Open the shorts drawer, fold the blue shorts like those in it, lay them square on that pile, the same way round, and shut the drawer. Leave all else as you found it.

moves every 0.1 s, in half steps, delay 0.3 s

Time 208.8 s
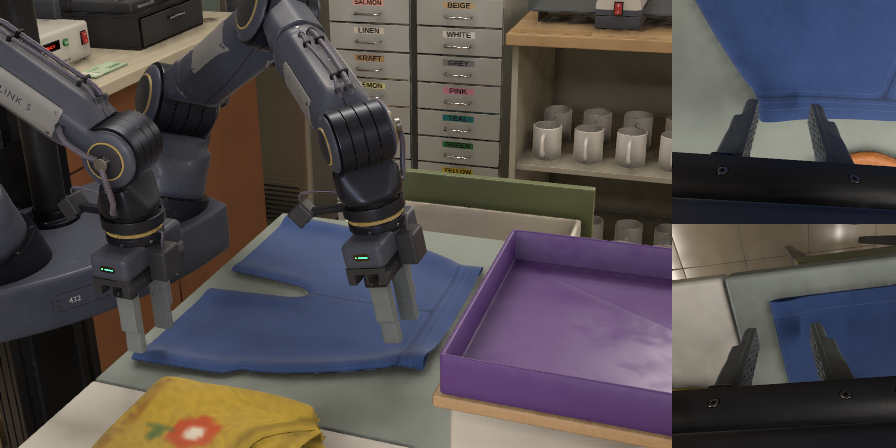C524 R440640496501600502540498591045e377537513 L513639492519598494541498591044e478564569

hold
hold
hold
L498498502
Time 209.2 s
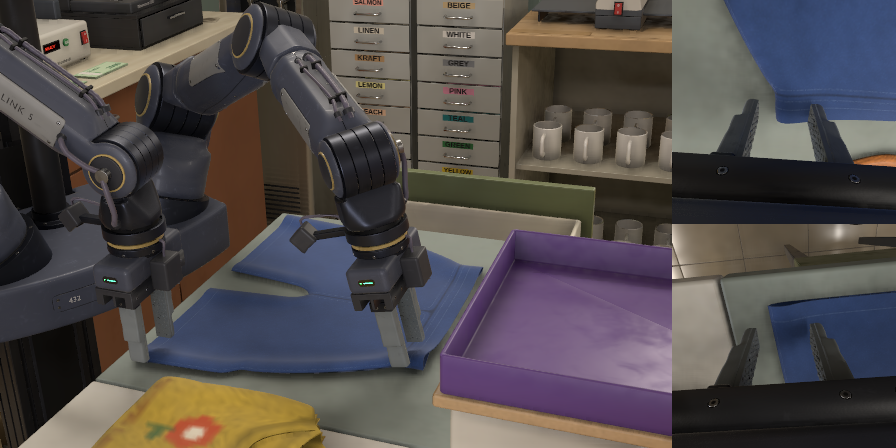C524 R440642496501600502539497592045e378538513 L514642488521598495539497592044e477570564

R498498502
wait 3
R500506502 L500506502
R500514502 L500512502
R500520502500500502500 L500518502500500502500
R500516500 L498516502
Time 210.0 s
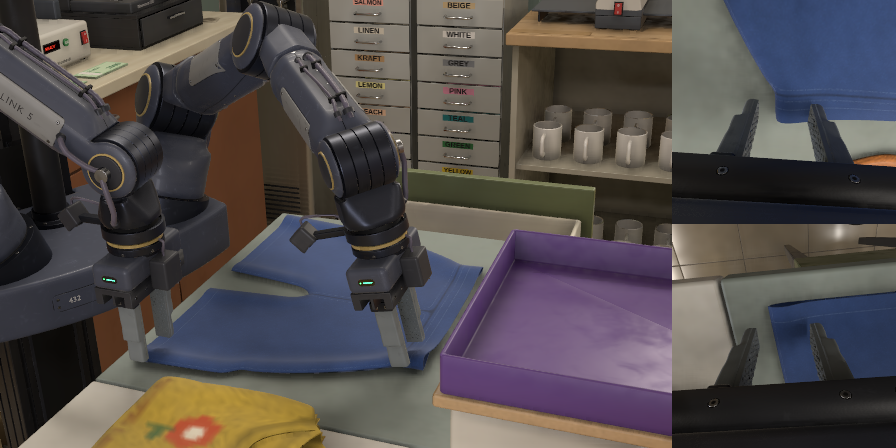C524 R440642497501600502539497592045e378538513 L514642488521598495539497592044e477570564

R500508500
R500502502
hold
hold
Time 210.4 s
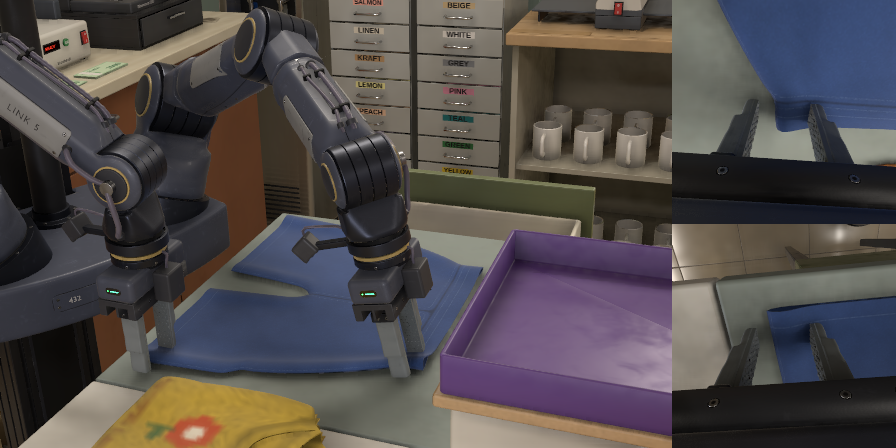C524 R440646496500600503539497592045e380539512 L514646488520598495539497592044e477571564

L500500502
R498502502 L500502502
R498504502 L500506502
R498504502 L500506502
R500504502 L502506502
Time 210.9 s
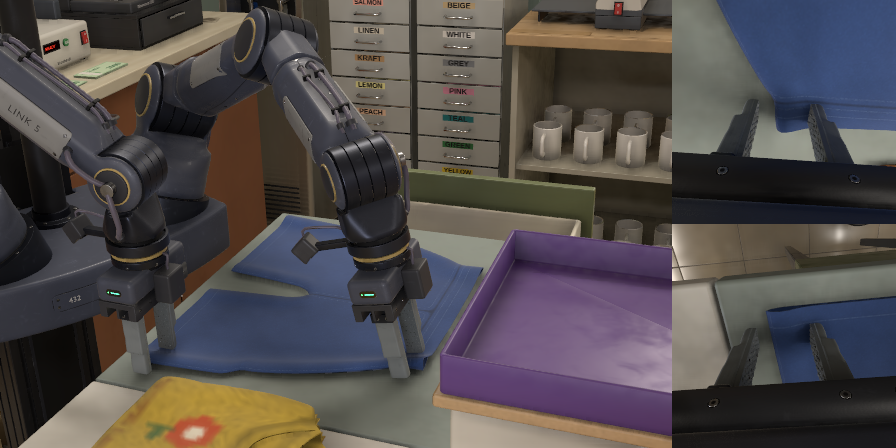C524 R440646496501600503539497592045e380539512 L514646488520598495539497592044e477571564

R500506502 L502508502
hold
R500506502
hold
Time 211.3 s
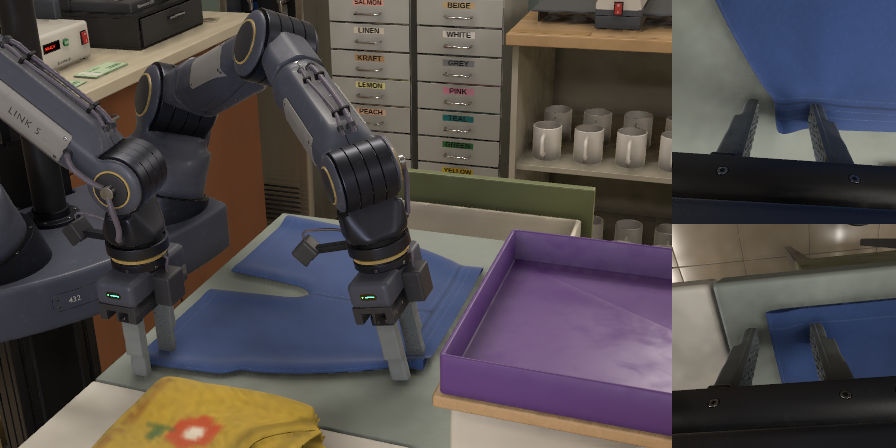C524 R440647497501600503539497592045e381540511 L514647488520598495539497592044e477572563

hold
R500504502500500500495 L500508502498500500496
R500504504 L502506504
R500504506498500500491 L502506506498500500492
L502506506
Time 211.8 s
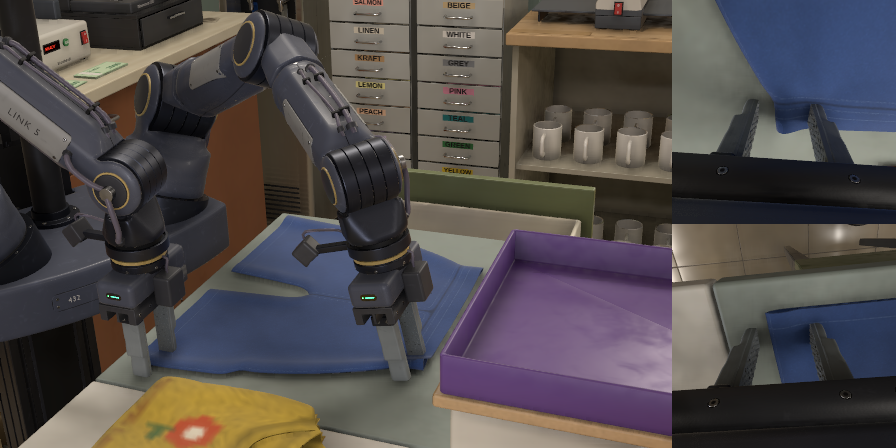C524 R440647497501600503539497592045e381540511 L514647488520598495539497592044e477572563

R500504504498500502496 L502506506500500500493
R500504504 L502506506
R500504504500500500495 L500506506500502500495
R500504506 L502506508
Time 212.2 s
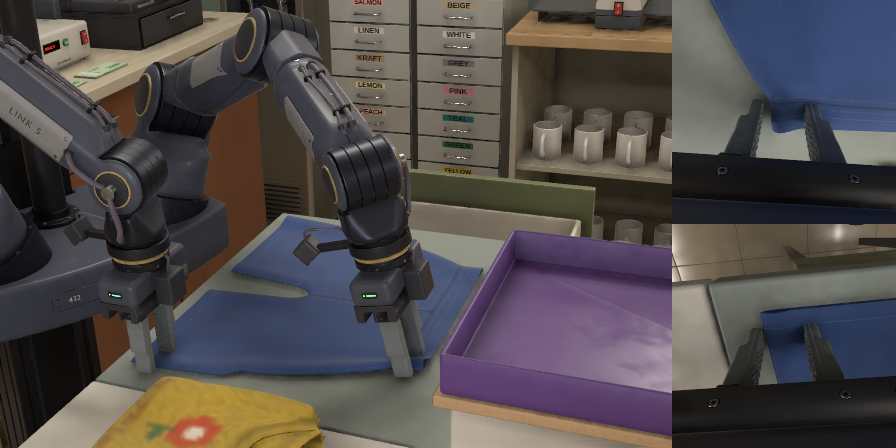C524 R441647497501600503539497592032e381540511 L515646489520598494539497592032e477571564

R500502506498500500495 L502508506498500502496
R500504506 L502506506
R500504506500500500495 L500506506500500500496
R500504506 L502506506
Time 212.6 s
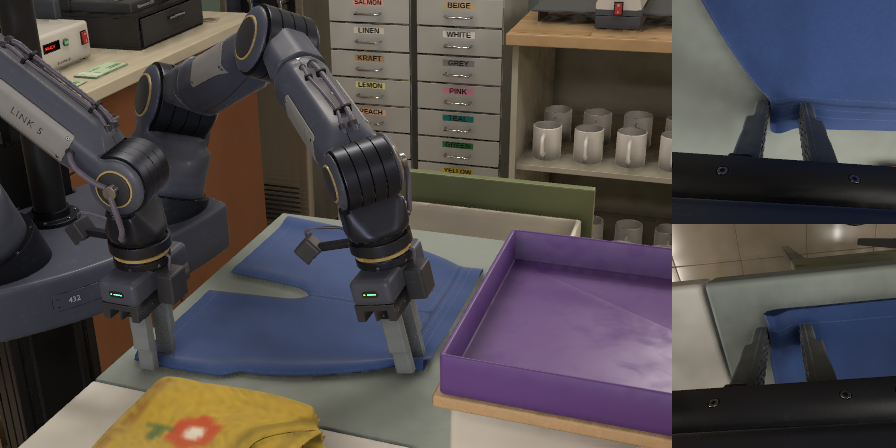C524 R441647498501600503539497592024e381539512 L515646489520598494539498592023e478570565

R500504506500500502496 L500506506500500500496
R502504508 L502506508
R500504506498500500496 L502508506500500500495
R500504506 L502506508
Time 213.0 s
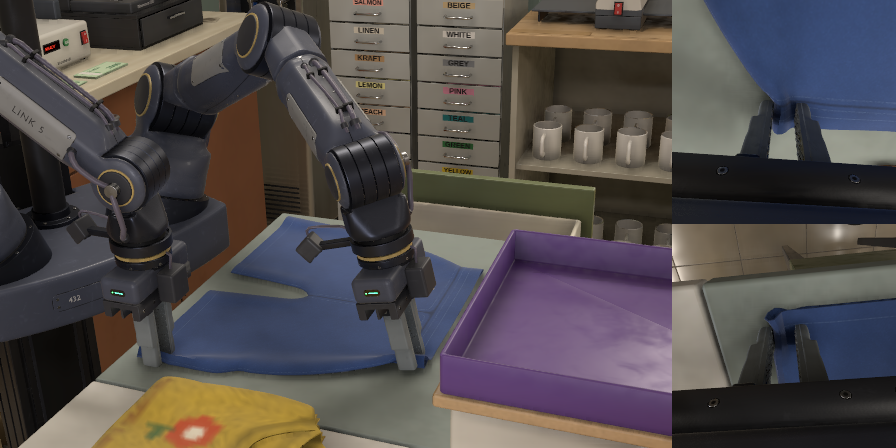C524 R441647499501600503539497592015e381539512 L516646490520598494539497592016e478570565

R500504506500500500494 L500506506500500500495
R500504508500500500494 L502508508500500500495
R500504506500500500495
R500504504500500502495 L500506506
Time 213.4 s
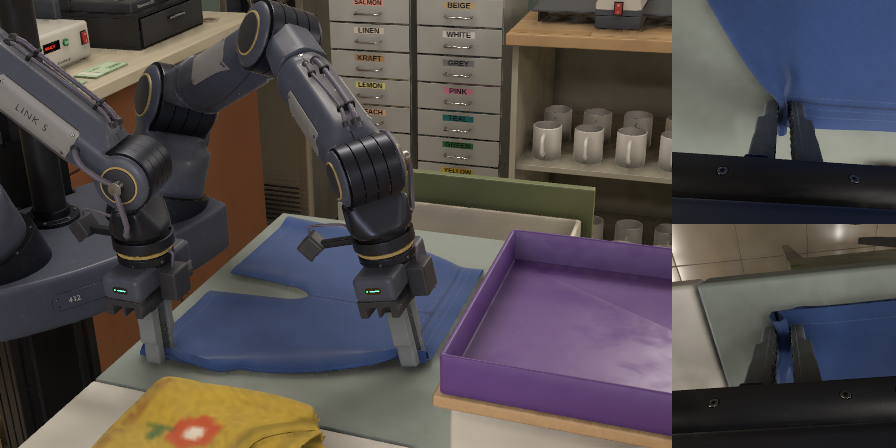C524 R442647499501600502539498592010e381539512 L516646491520598494539497592006e478569566

hold
R500502504500500500500 L500508506500500500490
hold
R498504504
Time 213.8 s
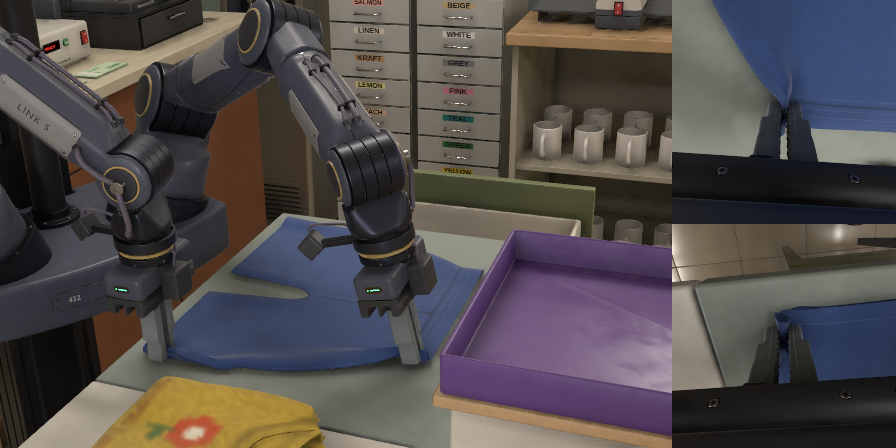C524 R442647500500600502539498592008e382539512 L516646491520598494539498592005e479569566

R498504502
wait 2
R500496504 L502502504502500500500
R500486504 L502496506504500500500
R500474506 L500490506
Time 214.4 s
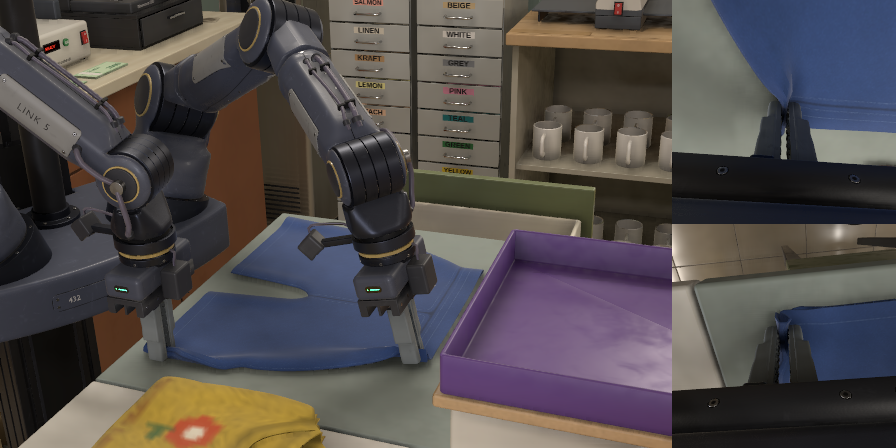C524 R442647500501600502539497592008e382539512 L516646491520598493539498592005e479568566

R500466508 L500484506
R502458510 L500476506
R504454512 L502472508
R506448518 L502468512
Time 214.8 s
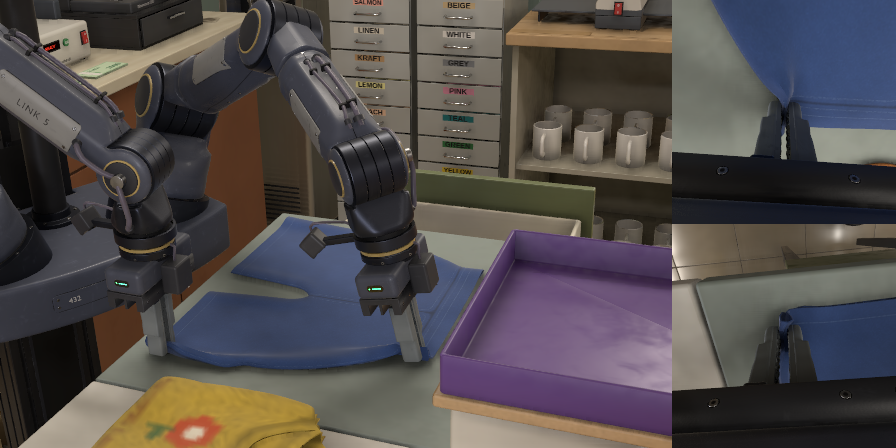C524 R442645500501600503539497592008e381538513 L516646492520598495539497592004e479569566

R508446522 L502470514
R510446526 L504468516
R511448530 L506470516
R511452534 L508472520
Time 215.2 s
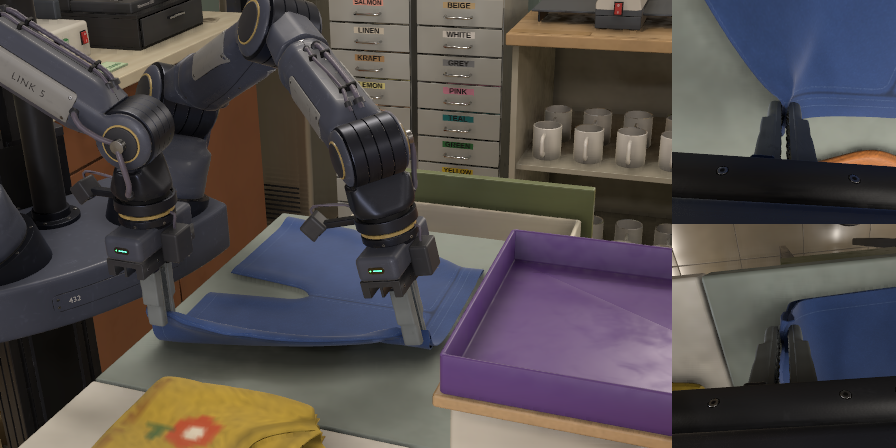C524 R443635503501600502539497592008e377535517 L517640493520598495539497592004e478566568

R513454536 L506474522
R515454540 L508472524498500500500
R515458540498500502500 L508474524496500502500
R517460544492500504500 L508478526494500502500
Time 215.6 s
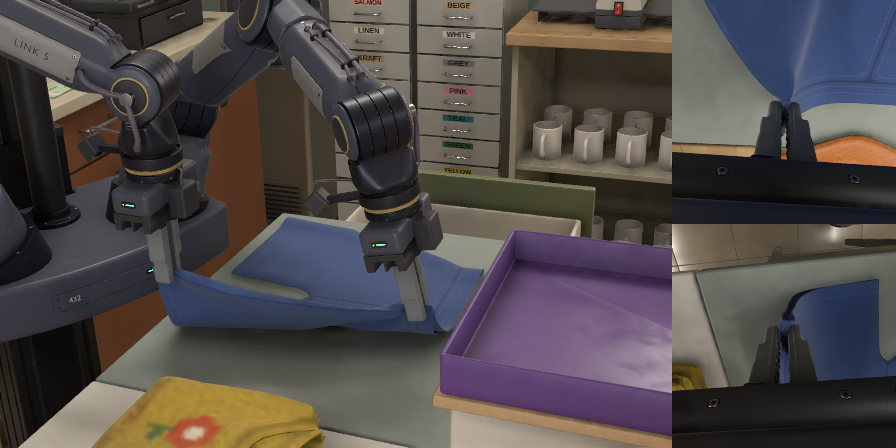C524 R445624509501600502539498592008e375532521 L518634496520598495539497592004e479562571

R519464548490500504500 L508480528490500504500
R519468550488500504500 L510480528488500504500
R519470552488500504500 L511480530488500506500
R519474552488500504500 L511484530490500506500
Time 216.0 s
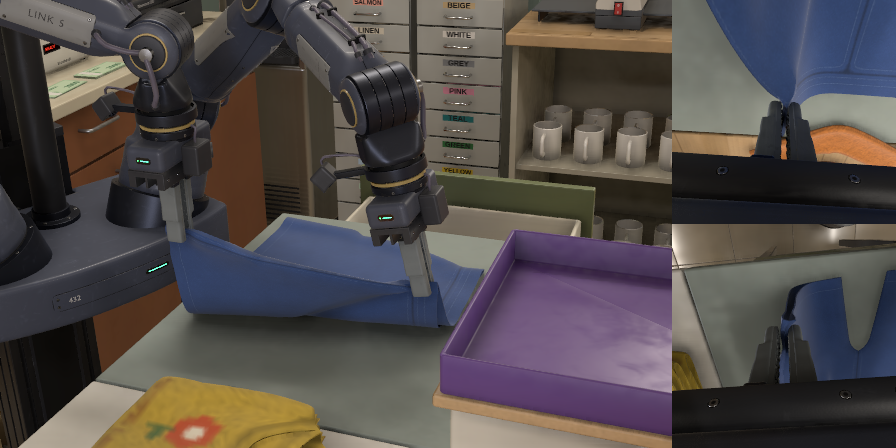C524 R449615517499600500539500592008e376530525 L520629501519598493539499592004e480556577

R519478552490500504500 L511486530490500504500
R521480554490500504500 L511488530488500504500
R521484556488500504500 L511490532488500504500
R521488558488500504500 L511492534488500504500
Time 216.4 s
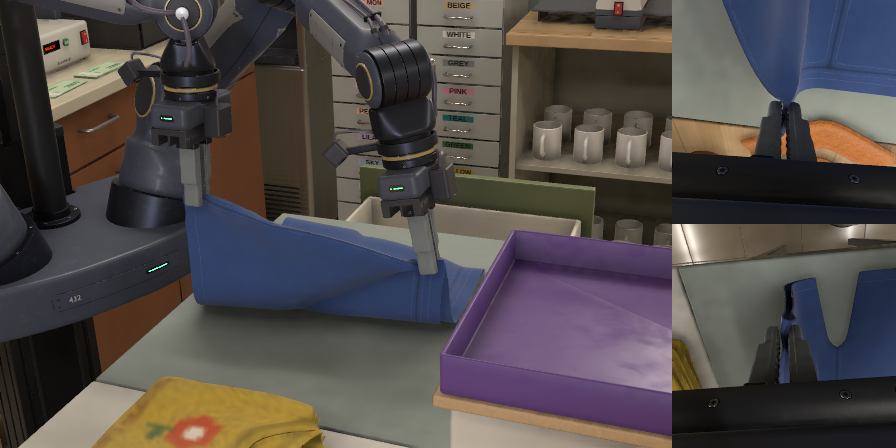C524 R453609527496600491539509592008e380529530 L523626507515598485539508592004e483551586

R521494558490500504500 L511494534488500504500
R521498556490500504500 L511496532488500506500
R521500556488500504500 L511500532490500506500
R521504556488500504500 L511502532490500504500
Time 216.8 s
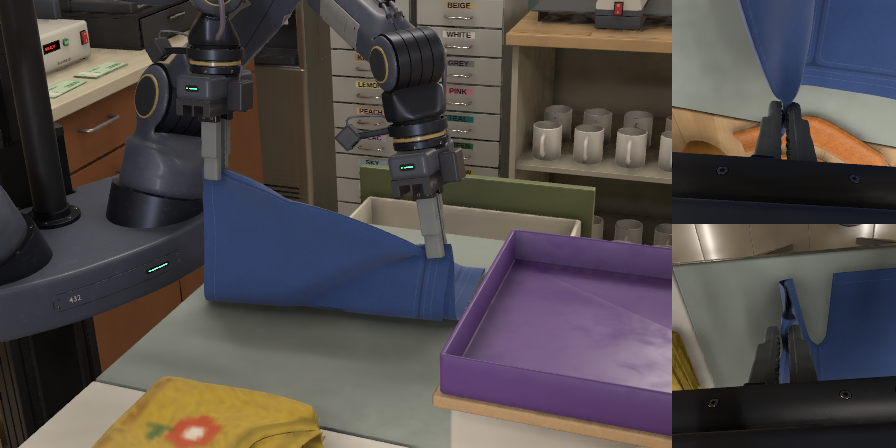C524 R458606539493598483538518591008e387530536 L525624513512596476539517591004e485547596

R519508554490500504500 L511504530488500504500
R517512550490500504500 L510504528488500504500
R517512546490500504500 L508506526490500504500
R513512540492500502500 L506506522492500502500
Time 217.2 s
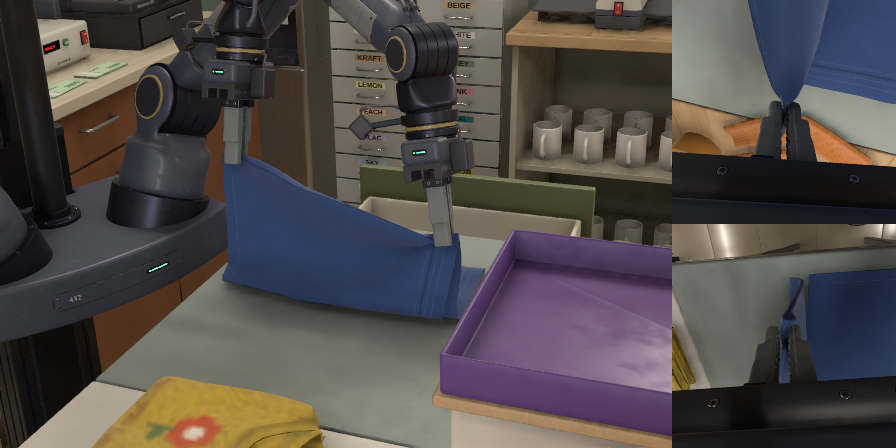C524 R464606552489596475538528588008e398532546 L529624521508594468538527588004e488545606

R511512534494500502500 L504506520494498502500
R506510526494500502500 L502504514494500502500
R504510520 L502502510496500502500
R502506510498500500500 L500502506
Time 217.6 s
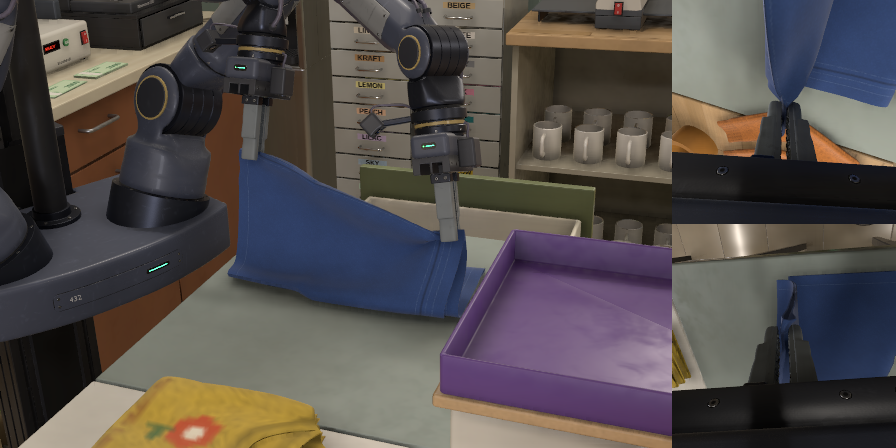C524 R468609562486594468537535586008e405536553 L531626526506592461537534586004e489544612

L498500502498500500500
hold
hold
hold
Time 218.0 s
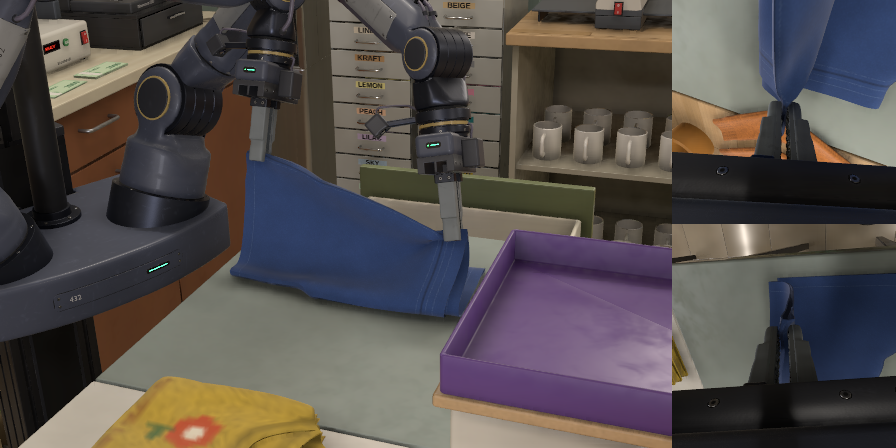C524 R469611565485593466536537585008e408537556 L532627528505591459536536586004e490545614

hold
R496498500
L496498498
R496498500
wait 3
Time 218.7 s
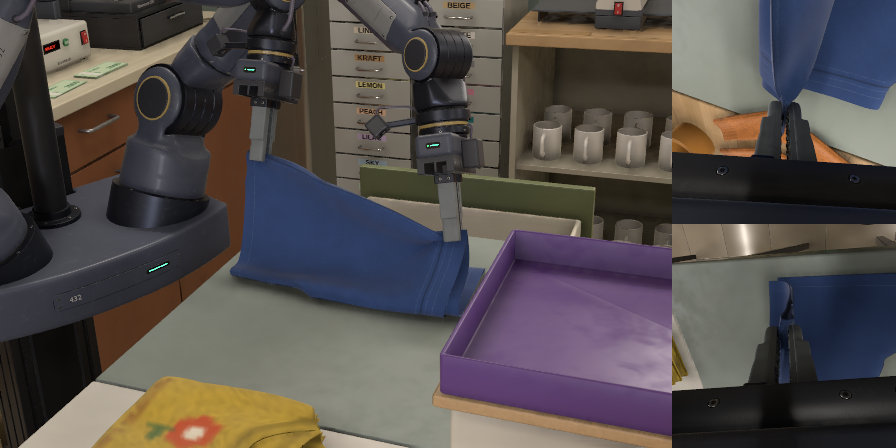C524 R469611565485593466536537585008e407537556 L532627528505591459536537586004e490545614

Le508506506
Le514512510
Le514514512
hold
Re508506484 L498496500e508508506
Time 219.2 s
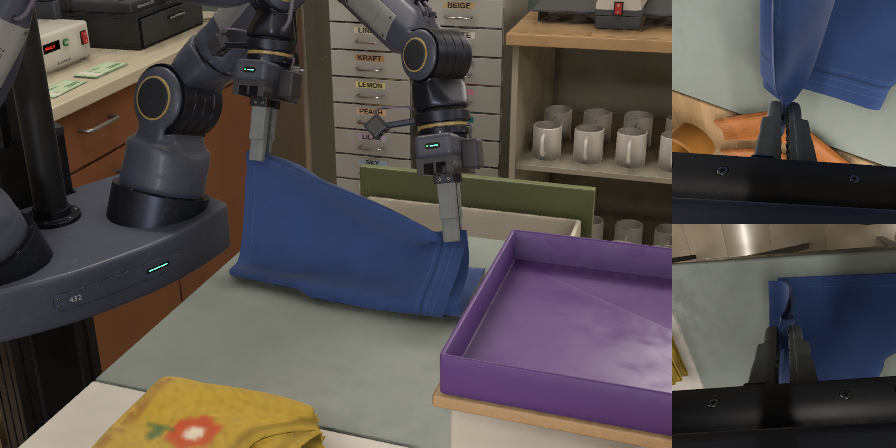C524 R469610565485593466536537585008e407537556 L532627528505591459536537586004e490545614

Re512508476
Re512510476
R498500504498500500500 L498496502498500500500
R502500510494500502500 L498492506496500502500
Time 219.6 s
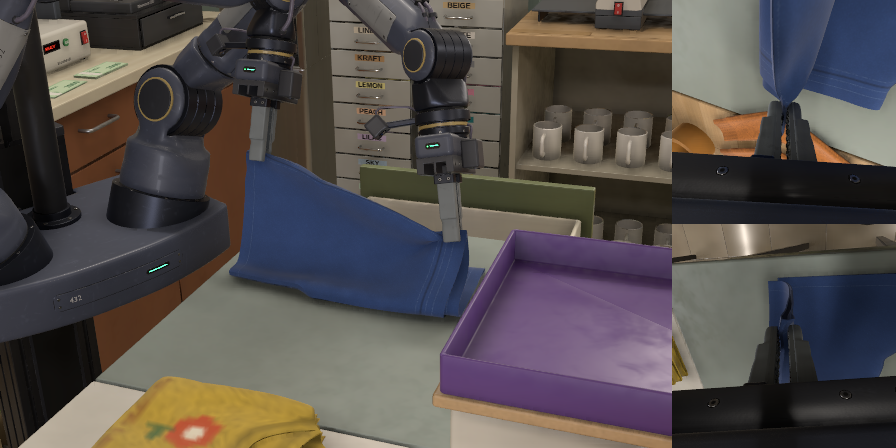C524 R469610565485593466536537586008e408538553 L532627528505591459536537585004e493547617

R504504520492500502500 L500494512492500502500
R506512526490500504500 L504502516490500502500
R508518528490500504500 L506510518488500504500
R511524532488500504500 L506512518488500506500
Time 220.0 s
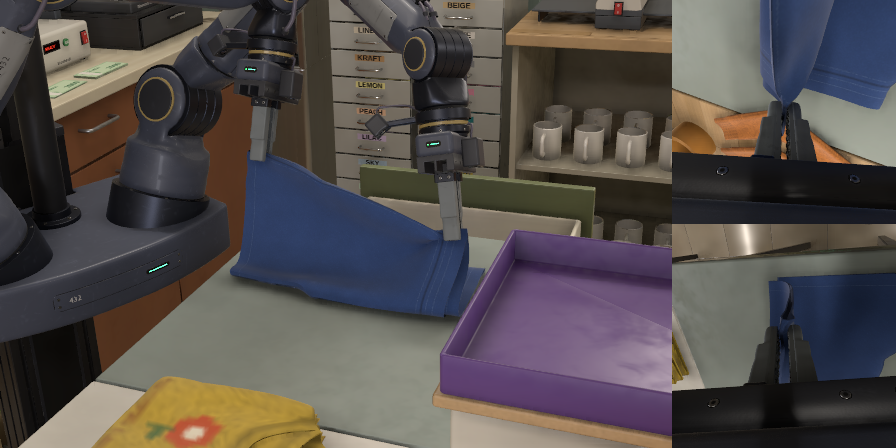C524 R470611566484592464536540585008e411540554 L532626528504590457536539585004e493547619

R511526532488500504500 L504514520488500506500
R511528532488498504500 L504514518488500504500
R509530530488498504500 L506514518488500504500
R508530528486500504500 L504514516486500506500
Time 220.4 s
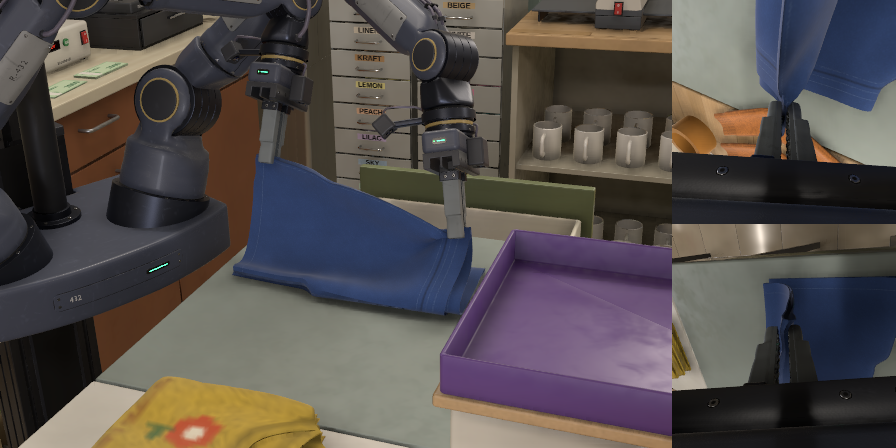C524 R472614572482589458535546582008e416544560 L533628532501587451535546582004e494548623

R508532526486500504500 L504516516486500506500
R508532524488500504500 L504516516488500504500
R506534522488500504500 L502518514488500504500
R504536520488500504500 L502518512486500504500e521534534
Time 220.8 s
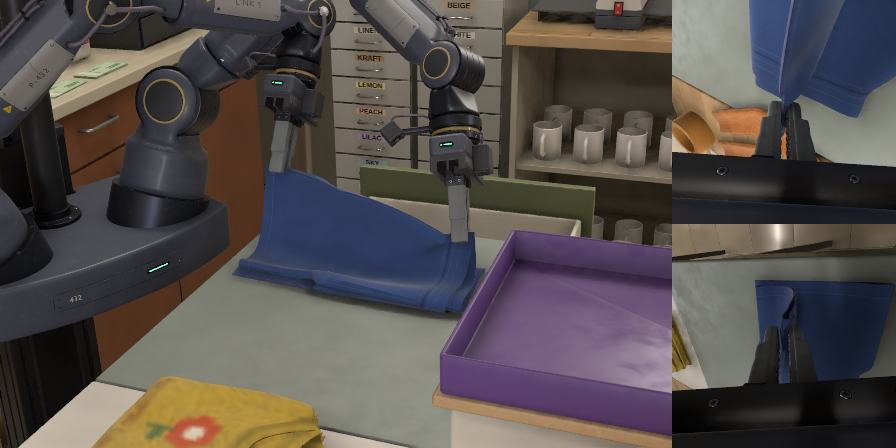C524 R475622579478583448532556576008e423554572 L535632536498581442532556577004e498552631

R504538520488500504500 L504518512486500506500e523538536
R504538518488500504500 L504518512488500506500e521538532
R502538514488500504500 L502518510488500504500
R502538510488500504500 L500520508488500504500
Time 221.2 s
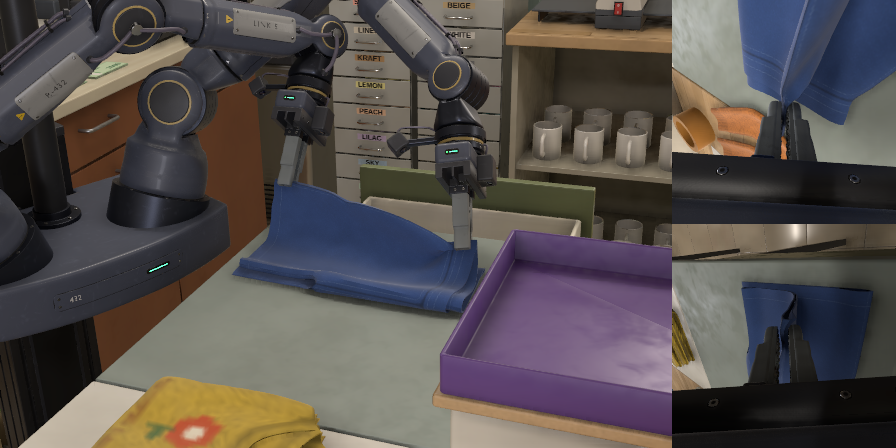C524 R477630583475577441530564571008e428563580 L537636539495576435530564571004e502558637

R500536508 L500518506492500502500
R500536506 L500518504
R498526504500500500500 L498512502
R498520502 L498510502
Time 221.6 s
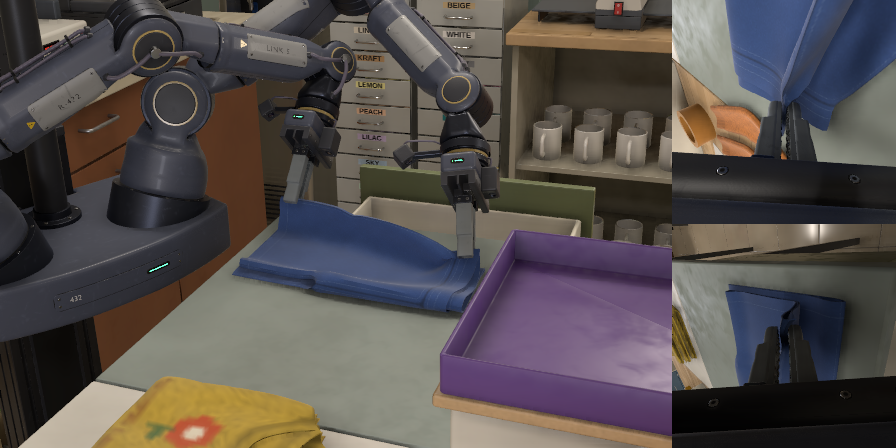C524 R478637586473572436528570566008e430571585 L537640541492570429528570566004e504564642

R498512502 L498506502
hold
hold
hold
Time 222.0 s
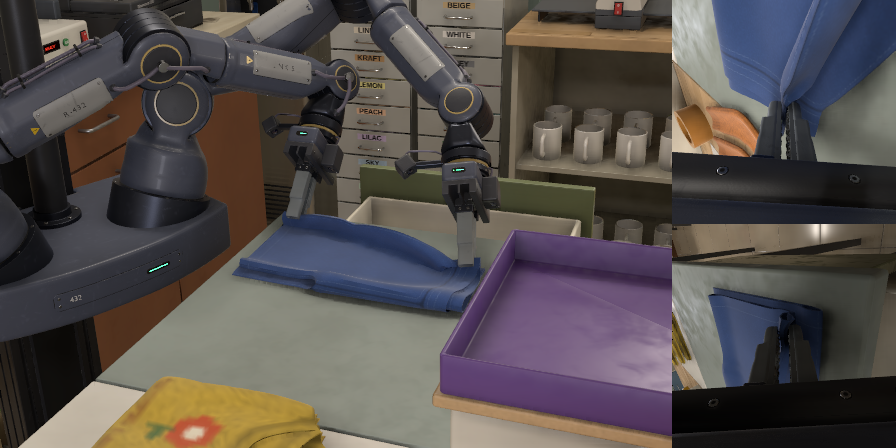C524 R479643587472571435527571565008e432575586 L538643541492569428528571565004e505566643

R496498496
R494498494 L496498498
R492500492 L496498496
R492500492 L496498496
R494500490 L496500496
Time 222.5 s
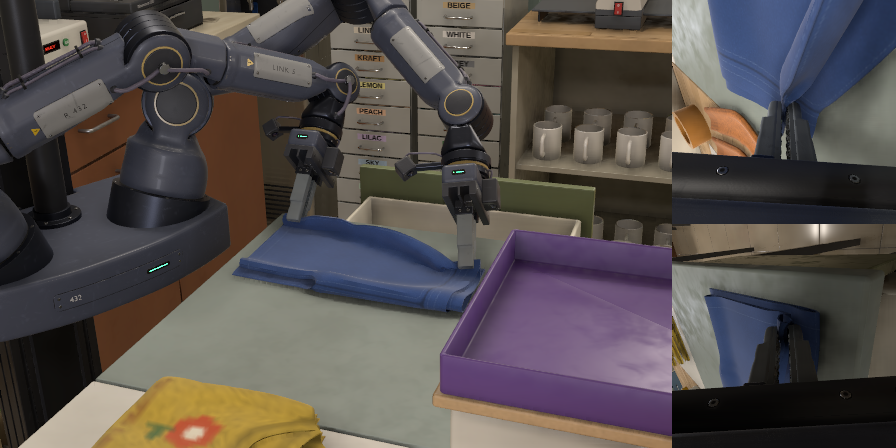C524 R479644587472571435527571565008e432576586 L538644542492569428528571565004e506567643

R496498492
hold
R496498498
hold
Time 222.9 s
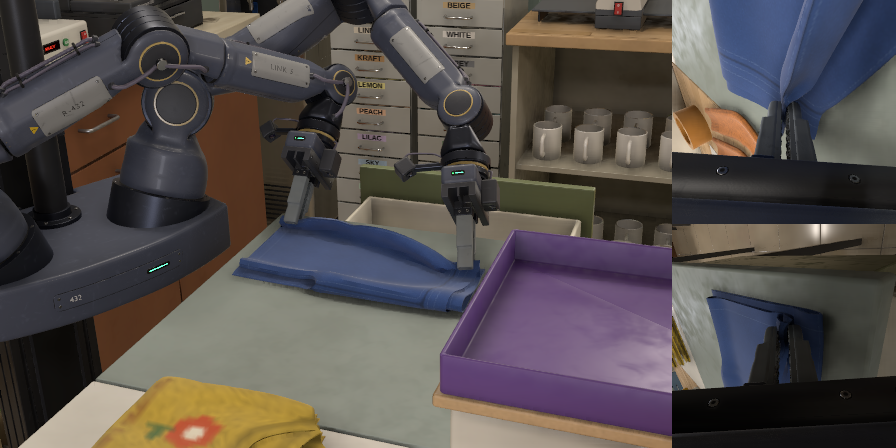C524 R478644585472571435527571565008e432574585 L537644541492569428528570565004e506566642

hold
R496498498500500500514 L496496496500500500515
R496496496500500500518 L496492492500500500522
R494494494 L496490492
R494492494 L494490492
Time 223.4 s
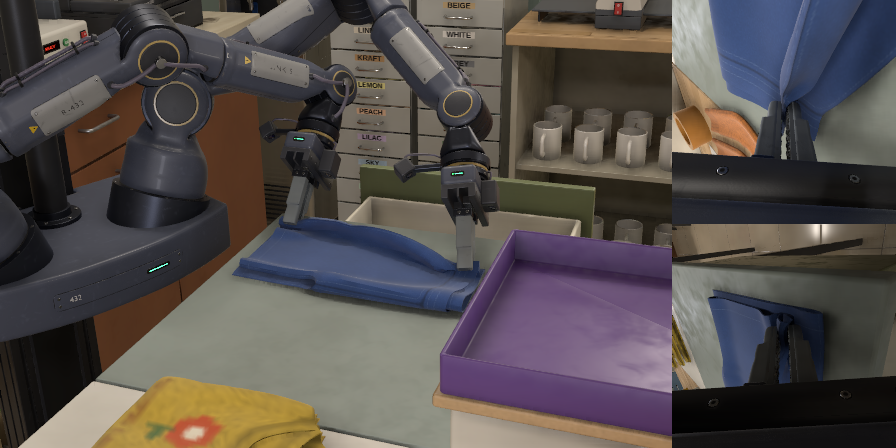C524 R477644585472571435527571565008e431573585 L537644541492569428528570565004e506567642

L496492496
hold
R498500500
hold
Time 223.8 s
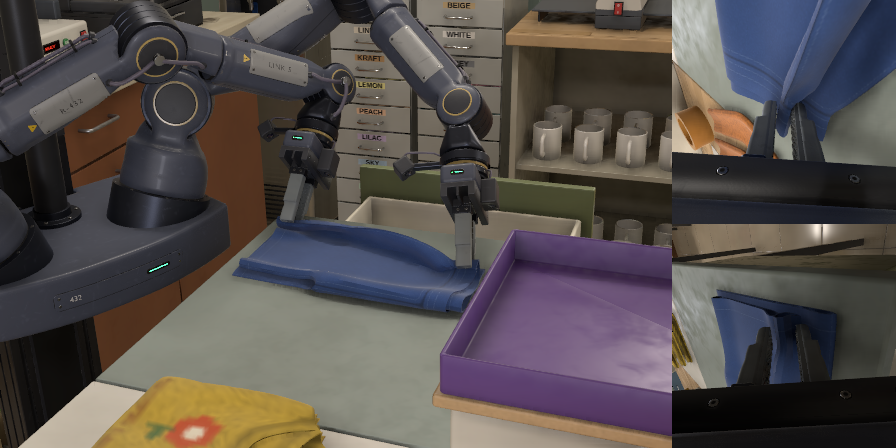C524 R477643583472571435528571565026e431572584 L537643539492569428528570565020e506566641

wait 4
R498498504502500498497 L498498504
R500498508504500498494 L500496508500498500495
R502496512506500496500 L502496514
R504496514508500496492 L504496518498500500494
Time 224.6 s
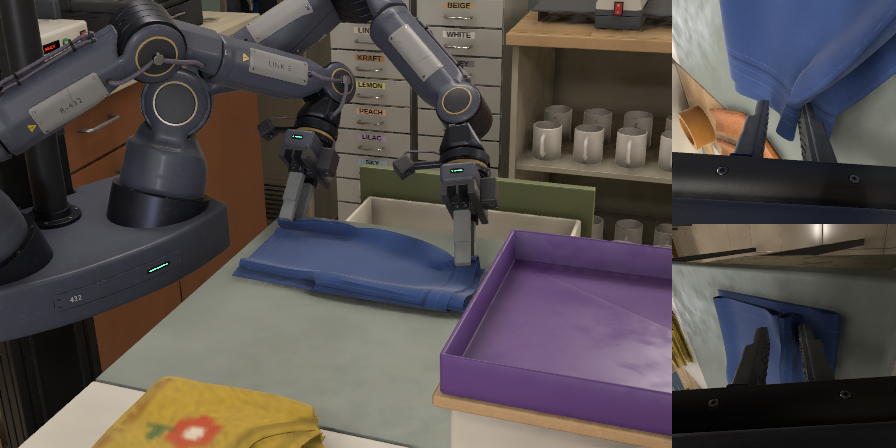C524 R477643583472571435527571565026e431571584 L537642539492569428528571565026e505566641

R504496516510500496500 L504496520
R504496518512500496500 L506496522500500500500
R504496520512500494500 L506496522
R506498520510500494500 L508496524
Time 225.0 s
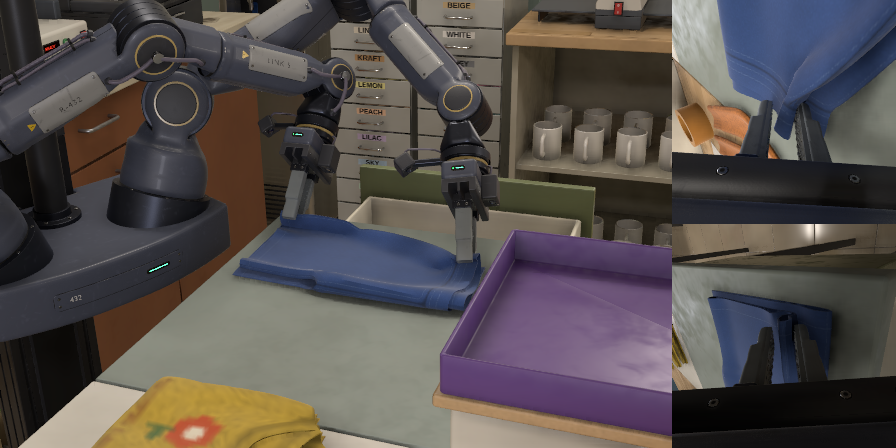C524 R478642586474574438529568568018e431571584 L538642542492569428527571565020e505566643

R506500522510500496500 L506498522
R506500522512500496500 L506498522
R506500520512500496500 L506498520
R504498518510500494500 L504496518500500500503
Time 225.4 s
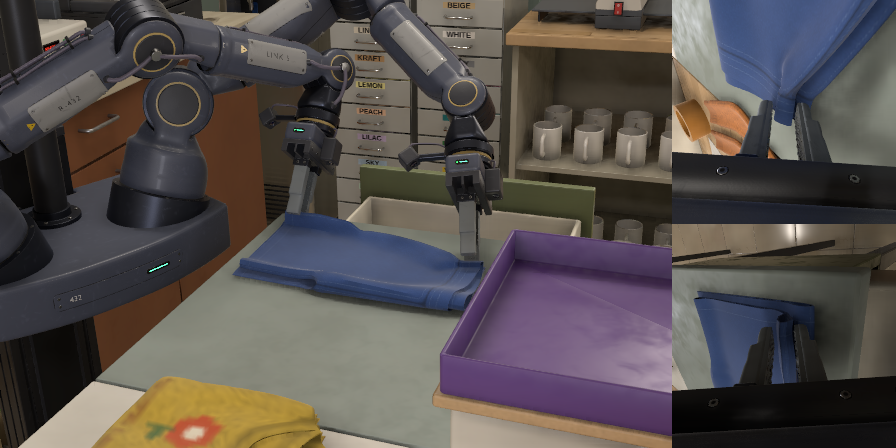C524 R480642590477579444531561573018e430570583 L540642546492569428527571565020e504565646

R502496516510500494500 L502494516502500498500
R502492514510500496504 L502490516506500498504
R500486510512500496500 L502486514508500498500
R500482510512500496507 L502482512506500496500
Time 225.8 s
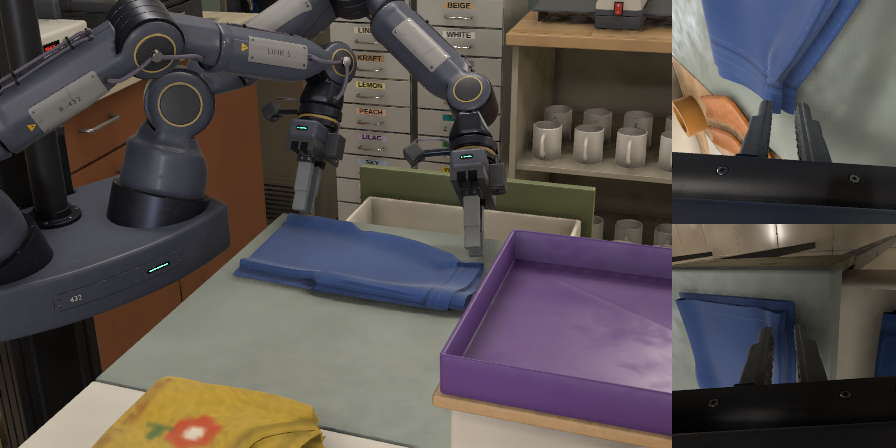C524 R481642594479584450533554577018e430569583 L542642551492569428527571565020e504566649

R498476510510500496500 L500478512506500496500
R498474508508500496500 L500476512506500498500
R498476504508500496500 L498480506504500498500
R498482502506500498500 L498486504504500498503
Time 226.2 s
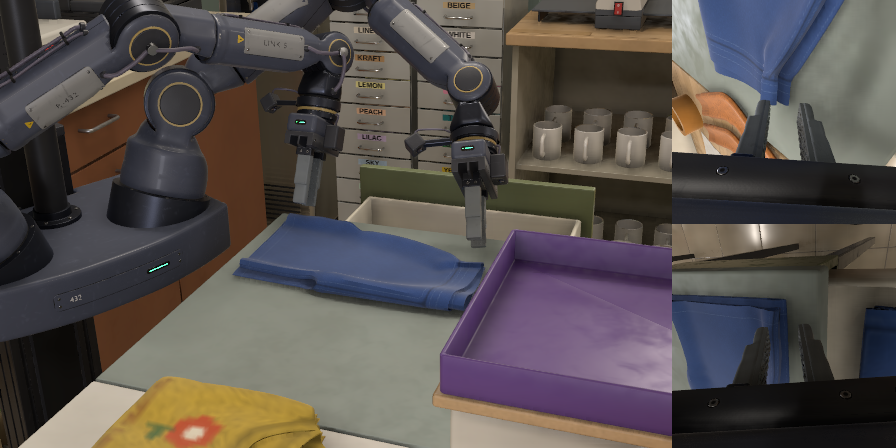C524 R482639597482589458535545582025e429565580 L543639554494572431529567568024e501561648

R498490502 L498492502
L498494500
hold
R496498500
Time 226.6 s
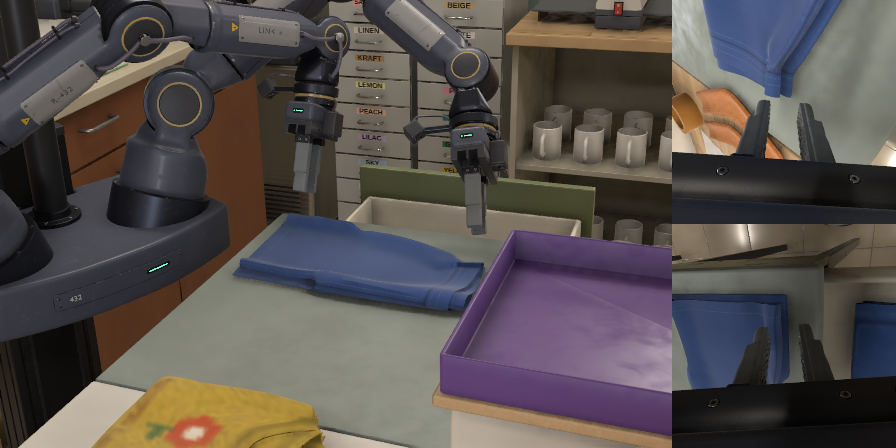C524 R482635598484591462536541584025e428563578 L543635555495575434529565570024e499558648

hold
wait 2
R492492492504502498500 L498496498502506498500
R488484484506504496504 L498494496502510496503
R482478474508506494500 L498492494504514496500
